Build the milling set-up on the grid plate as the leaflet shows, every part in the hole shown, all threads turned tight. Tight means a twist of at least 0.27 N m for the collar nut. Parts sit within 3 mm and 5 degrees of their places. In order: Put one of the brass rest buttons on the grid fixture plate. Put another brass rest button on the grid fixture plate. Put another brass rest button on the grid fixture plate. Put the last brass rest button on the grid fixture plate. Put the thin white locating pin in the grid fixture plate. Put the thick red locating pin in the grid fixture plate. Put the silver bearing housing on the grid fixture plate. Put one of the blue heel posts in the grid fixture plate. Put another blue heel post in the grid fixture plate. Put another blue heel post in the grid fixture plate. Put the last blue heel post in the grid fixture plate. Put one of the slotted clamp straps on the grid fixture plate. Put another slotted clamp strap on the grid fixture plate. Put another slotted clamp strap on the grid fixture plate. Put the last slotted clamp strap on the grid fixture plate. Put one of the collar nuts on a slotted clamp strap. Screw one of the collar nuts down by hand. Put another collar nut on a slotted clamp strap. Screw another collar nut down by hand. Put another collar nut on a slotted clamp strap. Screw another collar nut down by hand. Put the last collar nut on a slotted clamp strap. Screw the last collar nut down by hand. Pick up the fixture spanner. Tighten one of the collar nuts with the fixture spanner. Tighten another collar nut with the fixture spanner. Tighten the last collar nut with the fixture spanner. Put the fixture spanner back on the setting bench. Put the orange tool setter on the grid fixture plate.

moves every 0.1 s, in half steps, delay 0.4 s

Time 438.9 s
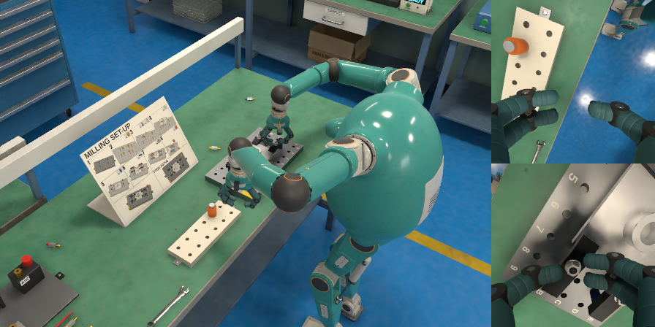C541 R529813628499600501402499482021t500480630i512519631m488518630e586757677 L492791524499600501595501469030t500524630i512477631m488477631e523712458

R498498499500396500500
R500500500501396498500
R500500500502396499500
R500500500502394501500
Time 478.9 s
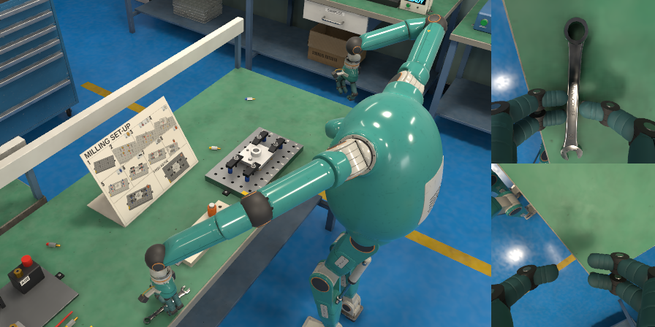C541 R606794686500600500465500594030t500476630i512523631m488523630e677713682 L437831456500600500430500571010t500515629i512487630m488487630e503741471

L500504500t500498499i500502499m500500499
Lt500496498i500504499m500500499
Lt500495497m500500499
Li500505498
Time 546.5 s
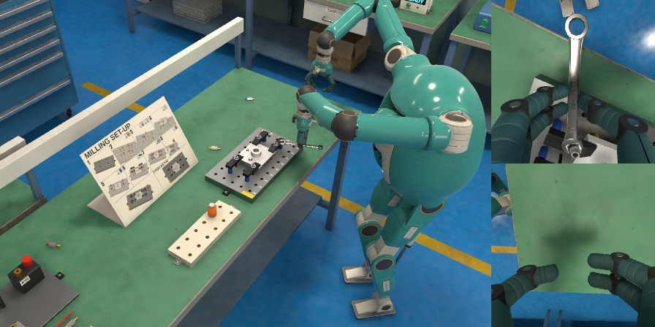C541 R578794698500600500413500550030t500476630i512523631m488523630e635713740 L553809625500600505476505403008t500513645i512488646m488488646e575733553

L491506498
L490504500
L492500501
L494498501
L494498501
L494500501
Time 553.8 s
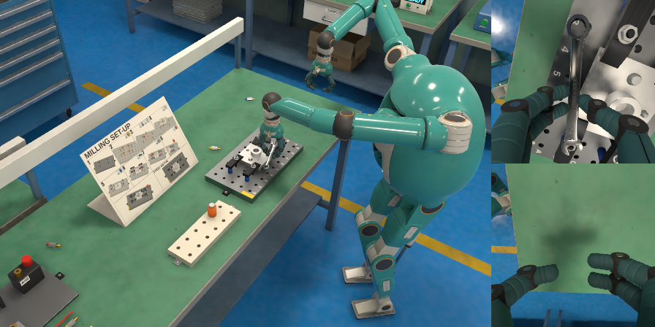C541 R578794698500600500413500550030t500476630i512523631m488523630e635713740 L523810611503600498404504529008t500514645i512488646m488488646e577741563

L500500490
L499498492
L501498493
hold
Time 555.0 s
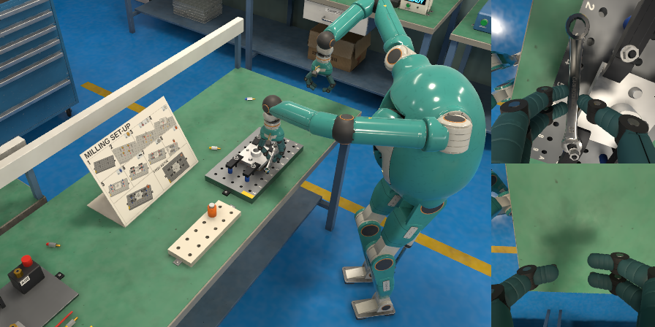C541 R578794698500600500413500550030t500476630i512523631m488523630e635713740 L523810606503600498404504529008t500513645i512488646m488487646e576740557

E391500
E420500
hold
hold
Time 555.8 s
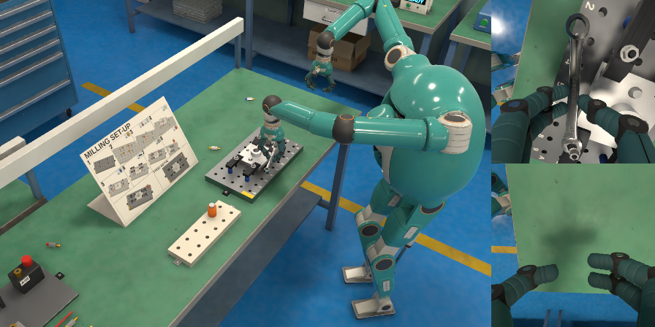C541 R578794698500600500413500550030t500476630i512523631m488523630e635713740 L523810606503600498404504529008t500513645i512488646m488487646e576740557

hold
L500480500500498500500
L506462503500490500500
L519466512500470502500
L534482521500448502500
L541492526502438502500
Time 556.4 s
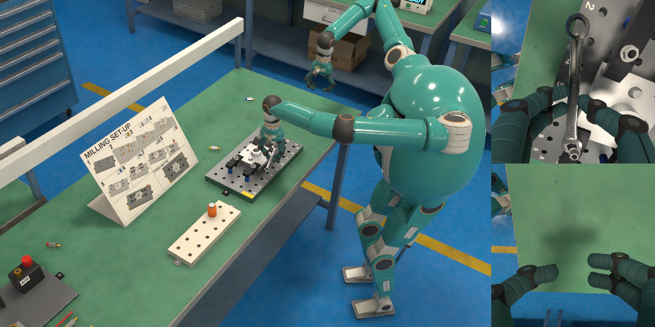C541 R578794698500600500413500550030t500476630i512523631m488523630e635713740 L523810606504600498404504529008t500513645i512488646m488487646e576740557

L541496526502434502500
L543500526502434500500
L543500526502434500500
L541500526502434500500
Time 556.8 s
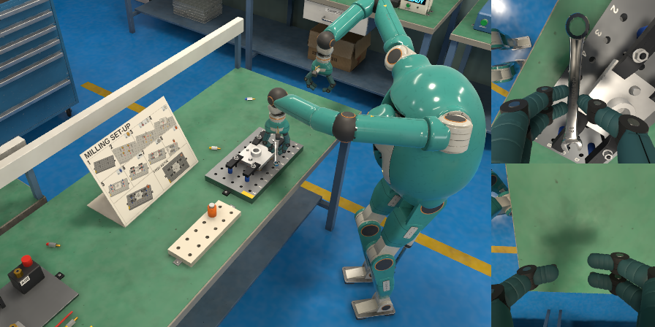C541 R578794698500600500413500550030t500476630i512523631m488523630e635713740 L528803609503600499400503501008t500513645i512488646m488487646e575735554

L541500526502434500500t500488495m500511496
L541500528502434498500
L541502526502434498500
L543506526502434498500
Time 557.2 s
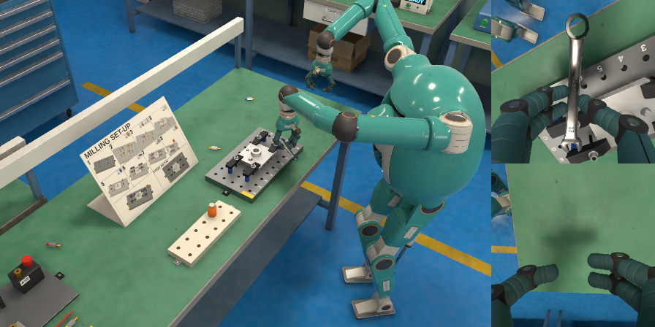C541 R578794698500600500413500550030t500476630i512523631m488523630e635713740 L538803615502600502412502452008t500513645i512488646m488487646e575733551

L541514524502438498500
L530528521502452500500
L519536514502466500500
L511526507
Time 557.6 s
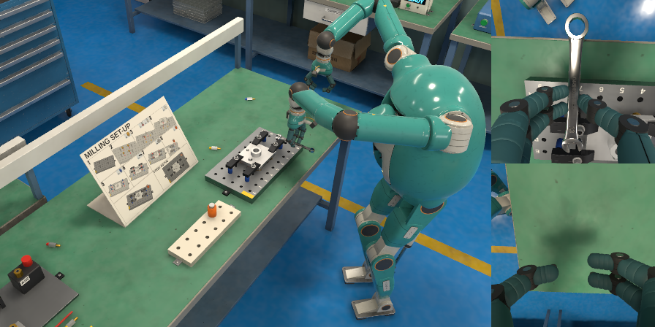C541 R578794698500600500413500550030t500476630i512523631m488523630e635713740 L547804621501600504446504416008t500513645i512488646m488488646e575731551

L504508502500496500500
hold
hold
L498500500
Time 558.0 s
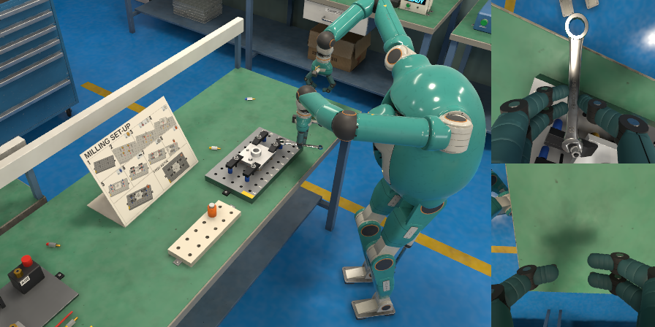C541 R578794698500600500413500550030t500476630i512523631m488523630e635713740 L553810625500600505476505403008t500513645i512488646m488488646e575733553

L494498499500500498500
L492496499
L490496499498502498500
L490498499
L492500501500500500500
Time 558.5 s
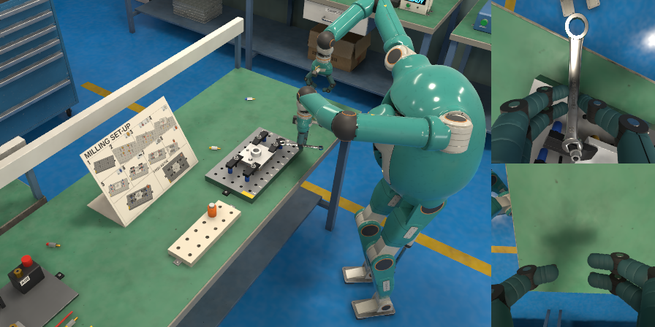C541 R578794698500600500413500550030t500476630i512523631m488523630e635713740 L553810626500600505476505403008t500513645i512488646m488488646e575733553

L494500501
hold
L496500500
L494500501
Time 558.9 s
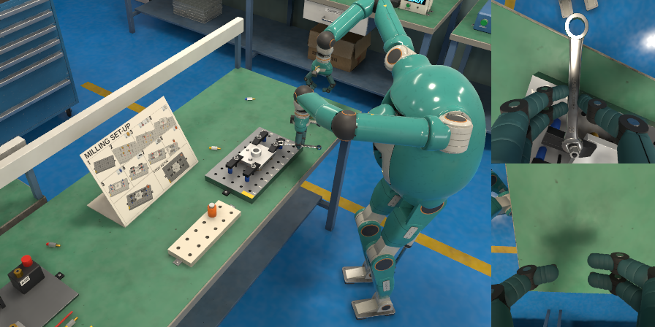C541 R578794698500600500413500550030t500476630i512523631m488523630e635713740 L551810625502600504476504403008t500513645i512488646m488488646e575734554

hold
L496500500
L494500499
L492500499
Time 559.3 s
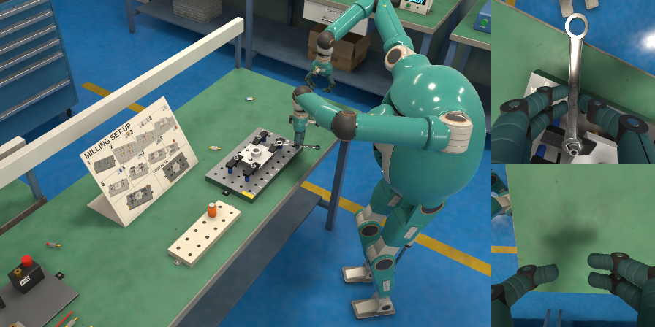C541 R578794698500600500413500550030t500476630i512523631m488523630e635713740 L550810625501600504476505403008t500513645i512488646m488488646e576734554

L490500499
L488500501
L490500499
L494500499
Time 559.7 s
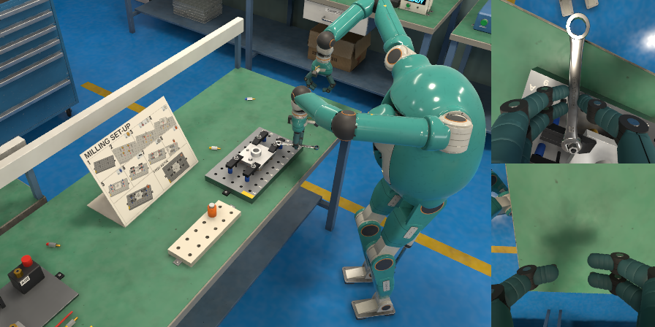C541 R578794698500600500413500550030t500476630i512523631m488523630e635713740 L549810625501600504476505403008t500513645i512488646m488487647e576734555

hold
hold
L500502500
L498504498500502500500
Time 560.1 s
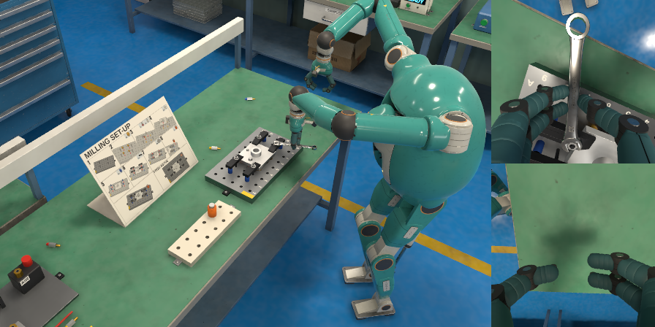C541 R578794698500600500413500550030t500476630i512523631m488523630e635713740 L547810625501600504476505403008t500513645i512488646m488487647e576735556

L497504490500514500500
L494502482500528500500
L490500479500534500500
L490500479500534500500
L488500481500534500500
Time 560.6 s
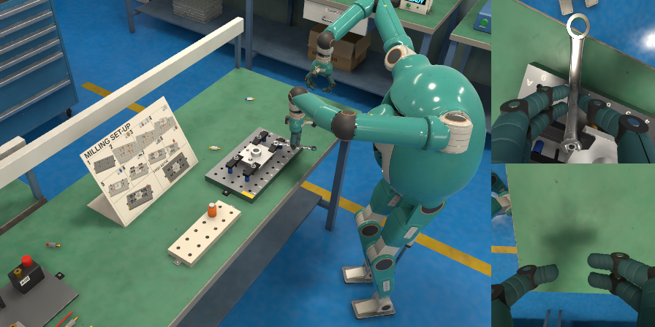C541 R578794698500600500413500550030t500476630i512523631m488523630e635713740 L546811625502600504475505403008t500513645i512488646m488487647e576735556

L486500481500536500500
L486500481500534500500
L484498481498534500500
L482500484498534500500
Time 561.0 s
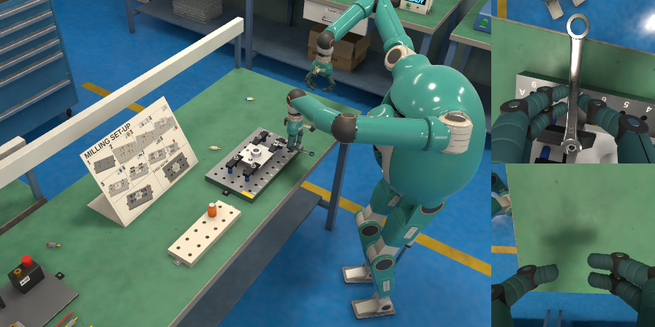C541 R579794698500600500413500550030t500476630i512523631m488523630e635713740 L545811621502600504453505412008t500513645i512488646m488487647e575736552

L483500486500534500500
L481500486500534500500
L481500488500532500500
L487500493500520500500
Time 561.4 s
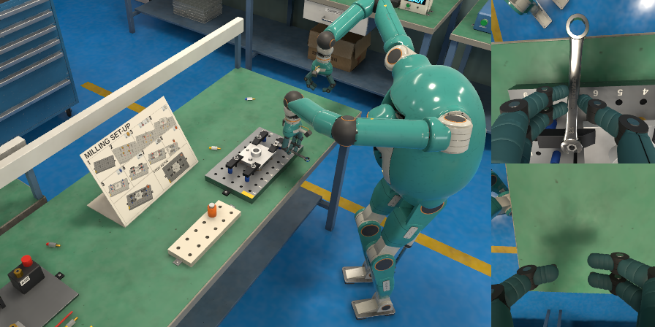C541 R579794698500600500413500550030t500476630i512523631m488523630e635713740 L542811617503600503431504427008t500513645i512488646m488487647e575736551

hold
Lt500489496i500510497m500512495
hold
L496500498500502500500
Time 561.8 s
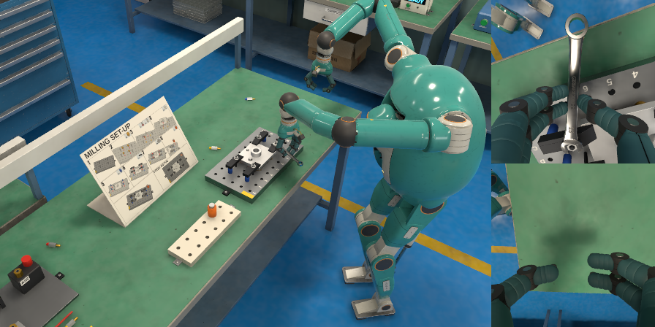C541 R579794698500600500413500550030t500476630i512523631m488523630e635713740 L539811614504600502415505448008t500513645i512487646m488487647e575737550

L489500495500514500500
L481500492500526500500
L477500490500532502500
L477498492500534502500
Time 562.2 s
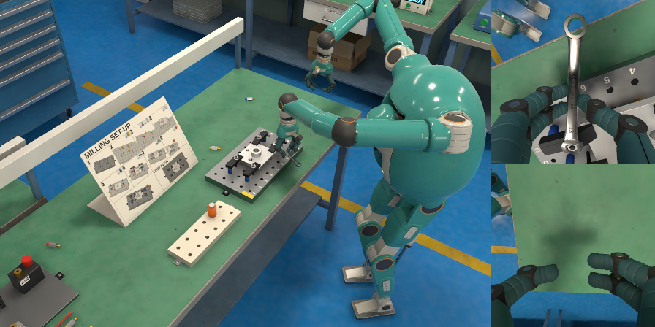C541 R579794698500600500413500550030t500476630i512523631m488523630e635713740 L538811614504600502413505451008t500513645i512487647m488487647e575737550

L475498494498534500500
L475500494498532500500
L484500498500520502500
L490498499i500512495
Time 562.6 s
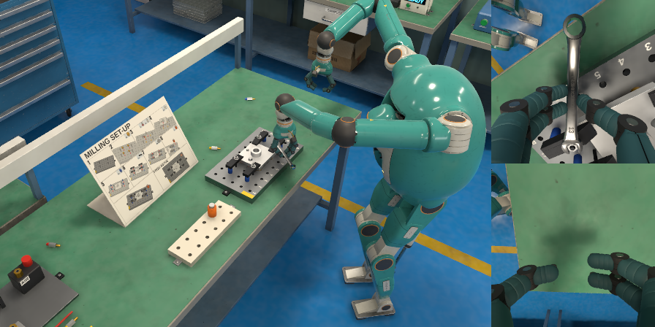C541 R579794698500600500413500550030t500476630i512523631m488523630e635713740 L535811612504600501405504469008t500512645i512486647m488487647e575738551

hold
hold
L504500502500484502500
L512500503500470502500
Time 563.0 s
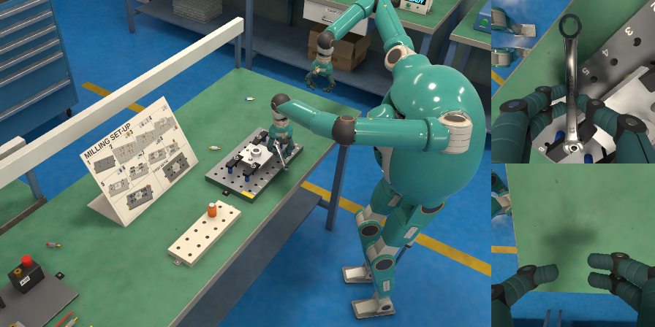C541 R579794698500600500413500550030t500476630i512523631m488523630e635713740 L532811611505600500401505488008t500511645i512485647m488487647e576739554

L510498503500478500500
hold
hold
hold
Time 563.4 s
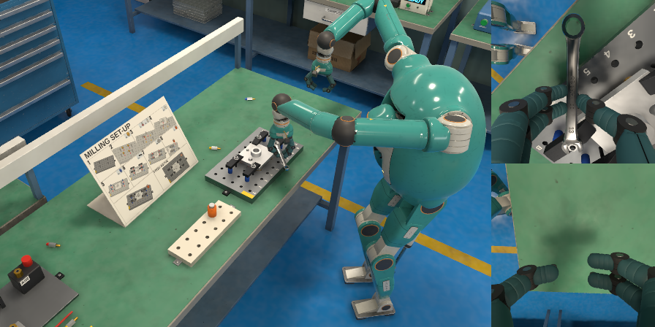C541 R578794698500600500413500550030t500476630i512523631m488523630e635713740 L533811611504600500402504481008t500512645i512487647m488487647e575738553

hold
L500500500
L502500498
L502500496
L503500494
L505500491
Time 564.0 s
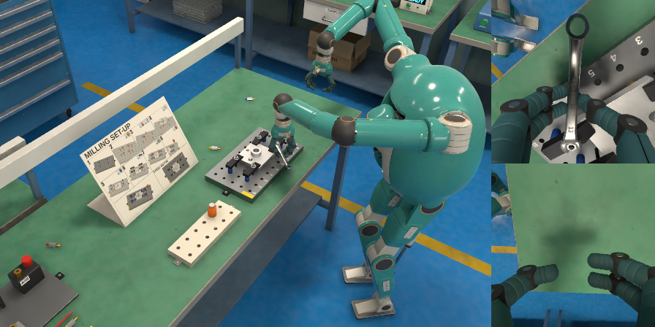C541 R578794698500600500413500550030t500476630i512523631m488523630e635713740 L534811611504600500403504474008t500513645i512487646m488487647e575738552

L505498489
L505498489
L505500489
L505500489
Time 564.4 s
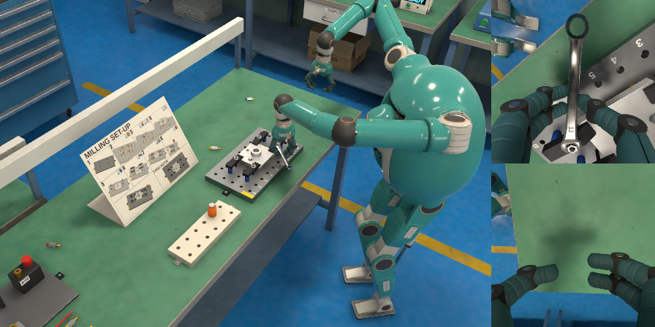C541 R578794698500600500413500550030t500476630i512523631m488523630e635713740 L534811610504600500403504474008t500513645i512487646m488487647e575738551

L505498489
L505498491
hold
L502500498
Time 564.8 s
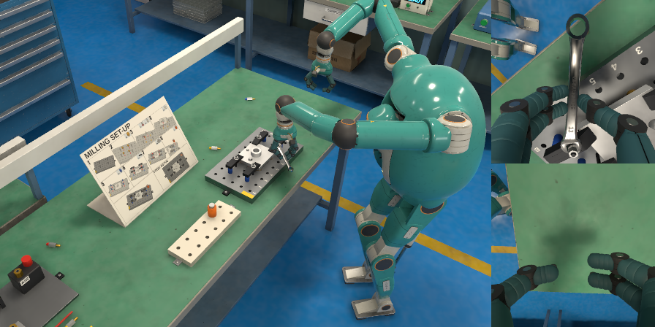C541 R578794698500600500413500550030t500476630i512523631m488523630e635713740 L535811608504600500403504474008t500513646i512487646m488487647e575737548

hold
hold
hold
L500486500
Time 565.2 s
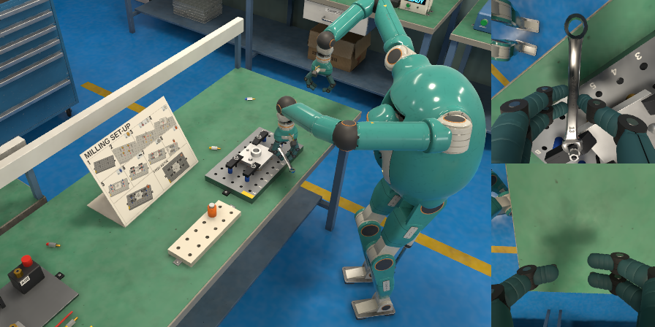C541 R578794698500600500413500550030t500476630i512523631m488523630e635713740 L536810607504600500403504474008t500513646i512487646m488487646e575737546

L498470502
L483462514
L468464523
L464476528
L466486525t500489495i500510497
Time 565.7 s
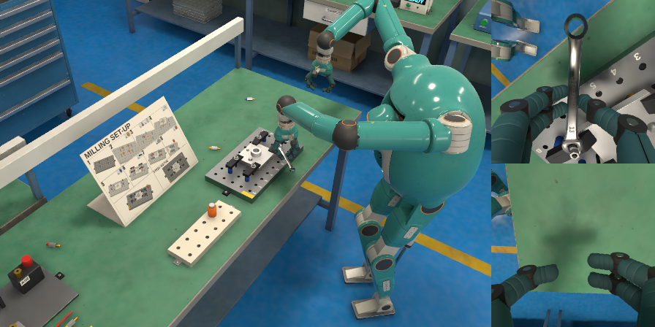C541 R578794698500600500413500550030t500476630i512523631m488523630e635713740 L536808606504600500403504474008t500513646i512487646m488487646e575736545

L481494514
L494498505
hold
L500500500
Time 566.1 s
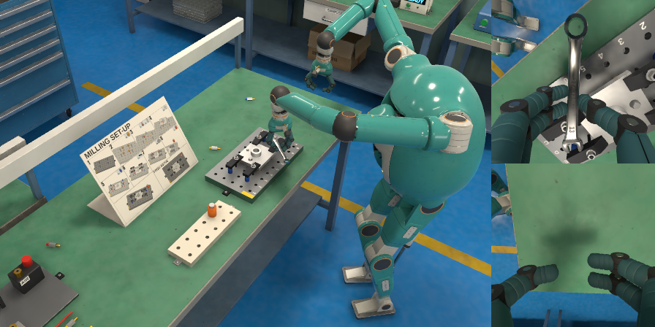C541 R578794698500600500413500550030t500476630i512523631m488523630e635713740 L530802611505600500403504474008t500513646i512487646m488488646e575734553

B500500499
B502503494
B506507485
B511513475
B515518465
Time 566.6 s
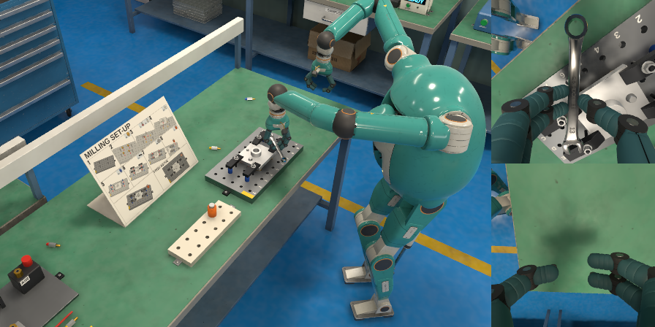C541 R578794698500600500413500550030t500476630i512523631m488523630e635713740 L528802612504600500403504474008t500513646i512488647m488488646e576734557

B518522456
B522526448
B525529441
B527531436
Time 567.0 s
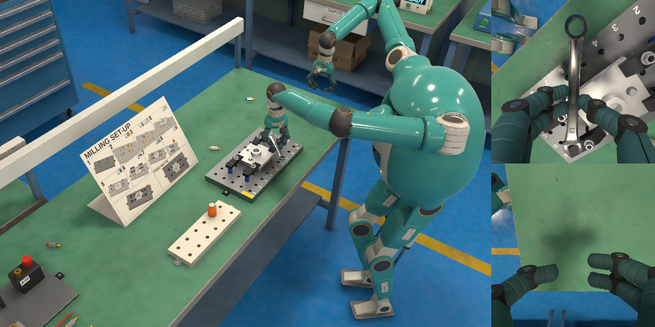C541 R581794698500600500416500553030t500476630i512523631m488523630e639713738 L526801615504600500402504479008t500513646i512488647m488488646e572734558

B528532432
B529533431
B530533431
B529533432
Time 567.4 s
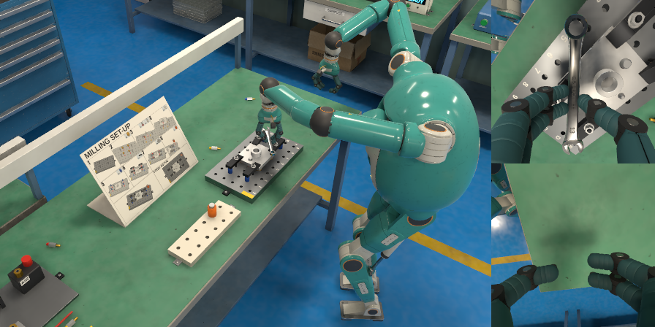C541 R587794697500600500425500566030t500476630i512523631m488523630e651712728 L521801624504600499400504494008t500513646i512488647m488488646e556734560

B528531435
B526529439
B523526445
B519523453
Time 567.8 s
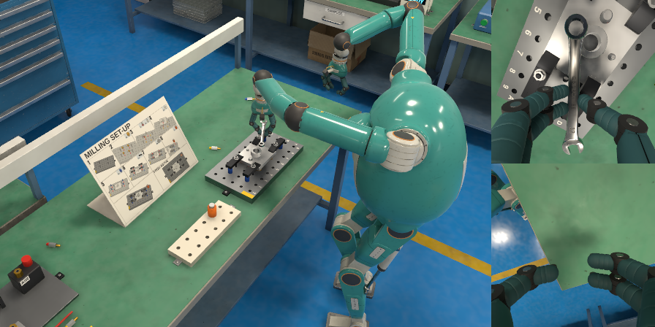C541 R596794694500600500441500580030t500476630i512523631m488523630e665712711 L515801637504600498401504515008t500513646i512488647m488488646e537734567

B515519462
B511514471
B507509481
B503504492
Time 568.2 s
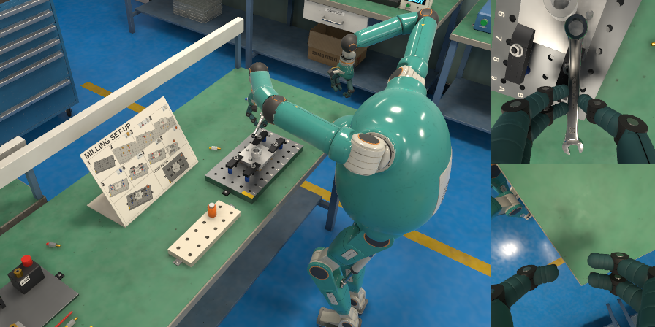C541 R602794691500600500457500590030t500476630i512523631m488523630e674712694 L512802649504600498406504534008t500513646i512488647m488488646e521734577

hold
hold
L490490473501500501500 B500500500
L477490441501502501500
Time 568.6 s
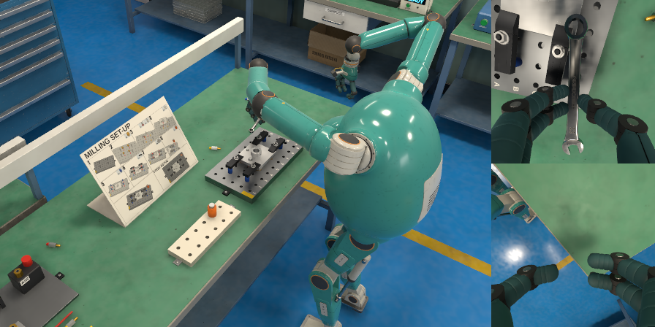C541 R606794688500600500466500594030t500476630i512523631m488523630e677712685 L512802656503600497410504543008t500513646i512488647m488488646e514734583

L466496417
L465500404500502500500
L463500400t500488495i500510496m500510496
L463500400500502500500
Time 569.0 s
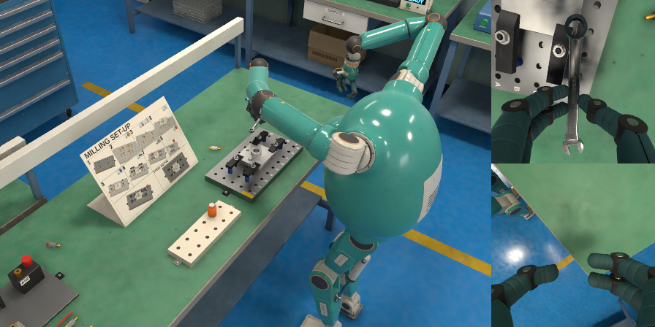C541 R606794689500600500466500594030t500476630i512523631m488523630e677713685 L512801654503600498410503543008t500513646i512488647m488488646e511733580

L463502400
L462502401499502499500
L462502401499504499500
L463500400
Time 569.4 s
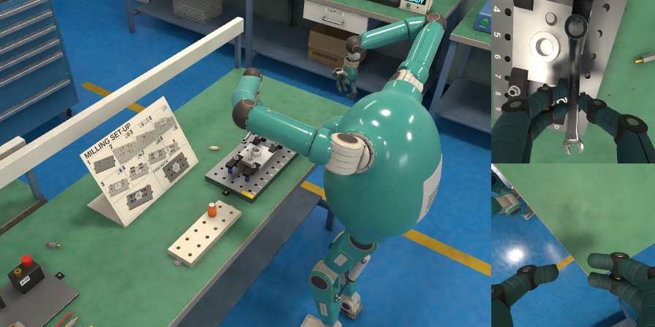C541 R606794688500600500466500594030t500476630i512523631m488523630e677713684 L504800634502600499410502544008t500513646i512488647m488488646e496730561

L465500401500502500500
L465500401
L462500401499502501500
L462500401
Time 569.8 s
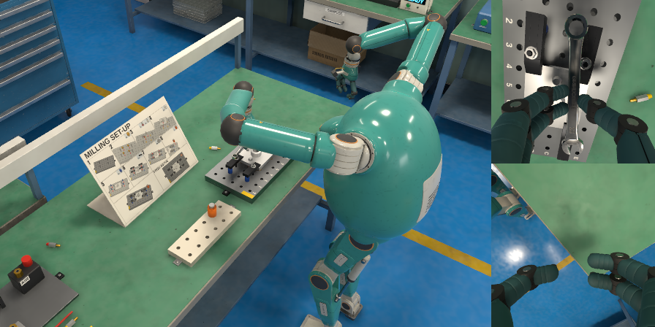C541 R606794688500600500466500594030t500476630i512523631m488523630e677713684 L496801612502600499411502546008t500513646i512488647m488488646e488728539

L465502401500502500500e516484412
L465502401500504500500
L463500403
L463500403499502499500
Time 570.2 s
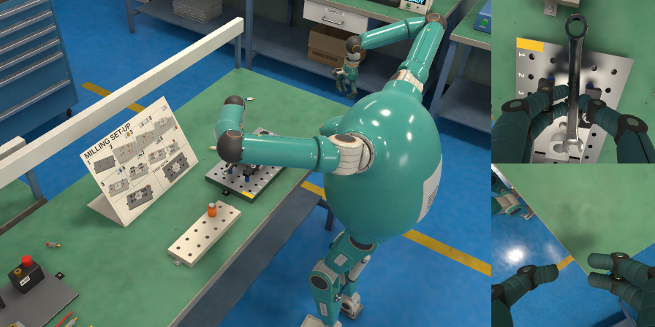C541 R606794688500600500466500594030t500476630i512523631m488523630e677712684 L487801589501600499412501547008t500513646i512488647m488488646e487726516

L462500401
L463500400500502500500
L465500401
L465500401499502501500
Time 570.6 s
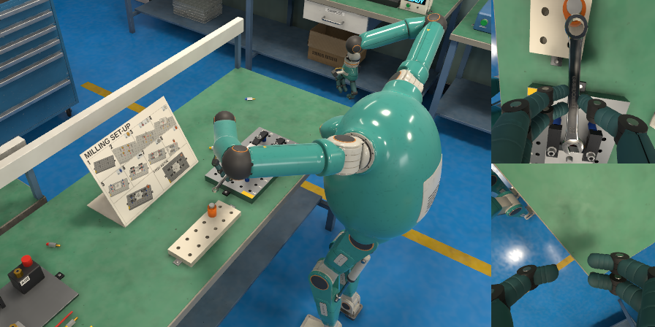C541 R606794688500600500466500594030t500476630i512523631m488523630e677713684 L479801567501600500413501549008t500513646i512488647m488488646e492723496

L463500403499504501500
L463500403
L463502400500502500500
L463502400501502501500
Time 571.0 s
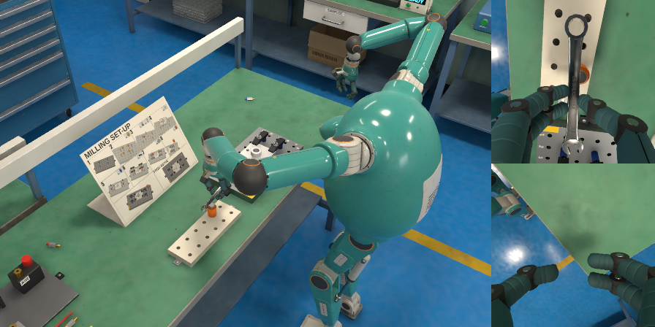C541 R606794688500600500466500594030t500476630i512523631m488523630e677713684 L471801545501600500414501550008t500513646i512488647m488488646e500721480

L463500403501502501500
L463500403
L463500403500502500500
L463500403
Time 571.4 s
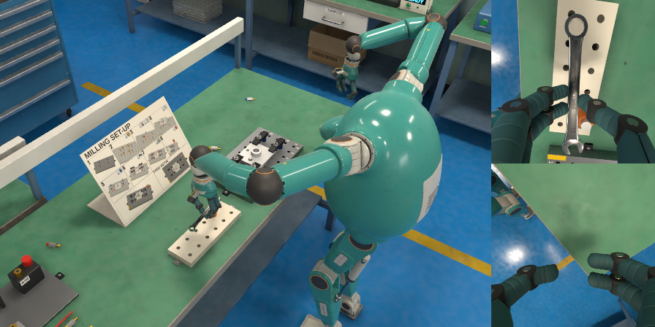C541 R606794688500600500466500594030t500476630i512523631m488523630e677713684 L463802523501600499415501552008t500513646i512488647m488488646e509719469

L463500403499502501500
L463500400500504503500
L465500401
L463504403500502500500
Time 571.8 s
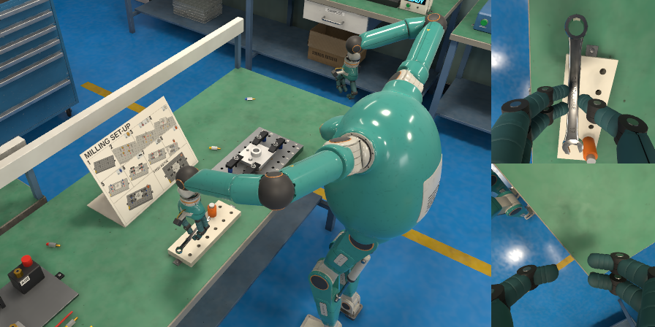C541 R606794688500600500466500594030t500476630i512523631m488523630e677713684 L455802501500600500415500553008t500513646i512488647m488488646e515717464

L463516406500502500500
L466532411499502501500e471526519
L472558431499502501500
L478578456500502503500
